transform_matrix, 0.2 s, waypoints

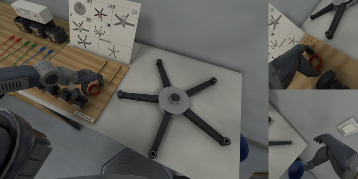R 463 -427 315, 0 0 -100, 100 0 0, 96, tips 15 -12 123, 21 106 124, 4 106 125, -13 107 122, -28 104 102. L 410 260 25, 0 1 -100, -82 57 0, 68, tips 15 -5 125, 24 -88 125, 7 -89 125, -10 -40 66, -21 -39 60. Base. Head 9 58. Camera 101 11 572, 52 8 -85, 16 -99 0
right matrix: -0.001 1.000 -0.001 0.463 1.000 0.001 -0.004 -0.427 -0.004 -0.001 -1.000 0.315; gripper: 0.096; thumb: 0.015 -0.012 0.123; index: 0.021 0.106 0.124; middle: 0.004 0.106 0.125; ring: -0.013 0.107 0.122; little: -0.028 0.104 0.102
left matrix: -0.574 -0.819 0.000 0.410 -0.819 0.574 0.006 0.260 -0.005 0.003 -1.000 0.025; gripper: 0.068; thumb: 0.015 -0.005 0.125; index: 0.024 -0.088 0.125; middle: 0.007 -0.089 0.125; ring: -0.010 -0.040 0.066; little: -0.021 -0.039 0.060
base: 0.000 0.000 0.000
head: 0.158 1.012

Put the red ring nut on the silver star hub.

right matrix: -0.001 1.000 -0.001 0.463 1.000 0.001 -0.004 -0.427 -0.004 -0.001 -1.000 0.314
left matrix: -0.574 -0.819 0.000 0.410 -0.819 0.574 0.006 0.260 -0.004 0.003 -1.000 0.025; gripper: 0.049; thumb: 0.015 -0.016 0.125; index: 0.024 -0.076 0.125; middle: 0.007 -0.077 0.125; little: -0.021 -0.039 0.059
